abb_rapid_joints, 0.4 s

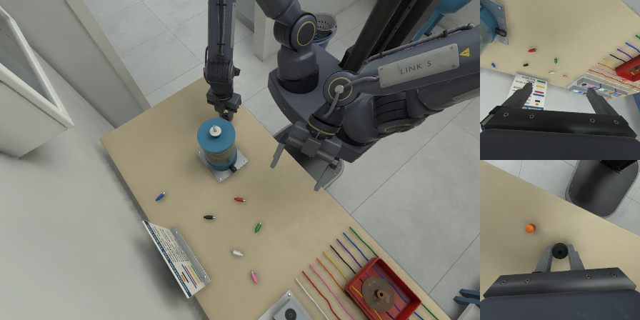R joints 8 30 13 124 -46 38 14, 370 -196 24, 0 0 -100, -47 88 0, 30. L joints -38 5 -5 131 -69 50 98, 402 165 206, 60 23 -77, -36 93 -1, 110. Torso joints 515. Base. Camera 619 238 746, -22 -33 -92, -79 62 -3
T_ROB_R: MoveAbsJ [8.4,29.6,12.7,123.5,-46.4,37.7,14.2], vmax, fine, tool0;
T_ROB_R: g_MoveTo 29.8;
T_ROB_L: MoveAbsJ [-37.6,5.1,-4.9,131.0,-69.4,50.4,97.6], vmax, fine, tool0;
T_ROB_L: g_MoveTo 109.6;
Set_torso [515.3];
Set_base [0.0,0.0,0.0];

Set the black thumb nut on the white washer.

T_ROB_R: MoveAbsJ [9.2,19.7,21.0,118.4,-34.6,52.3,-1.0], vmax, fine, tool0;
T_ROB_R: g_MoveTo 0.0;
